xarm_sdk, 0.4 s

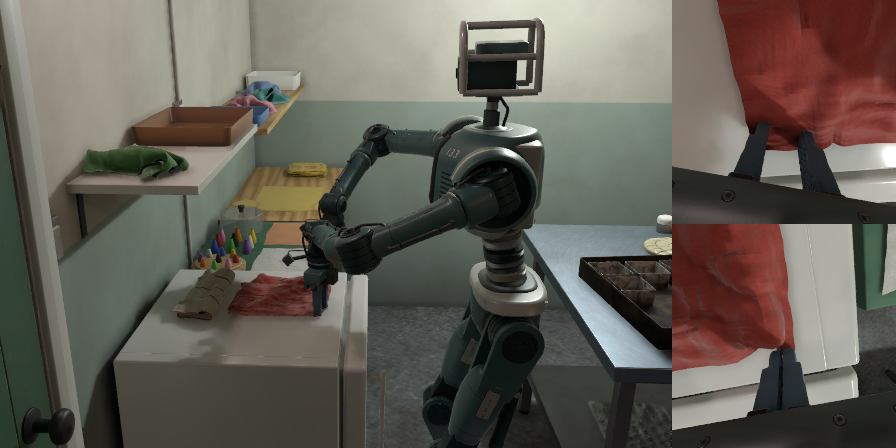R 420 -180 29, 0 1 -100, 2 -100 -1, 1. L 438 23 16, -1 0 -100, -30 -95 0, 30. Base. Camera 291 1581 773, 6 -95 -32, -100 -7 0
right.set_servo_cartesian([420.4, -179.8, 29.4, -179.5, -0.2, 1.3])
right.set_gripper_position(10)
left.set_servo_cartesian([438.5, 22.8, 15.6, 180.0, 0.3, -17.3])
left.set_gripper_position(230)
base.move(0.0, 0.0, 0.0)

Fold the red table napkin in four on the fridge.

right.set_gripper_position(0)
left.set_servo_cartesian([438.2, 22.7, 10.2, 180.0, 0.3, -17.3])
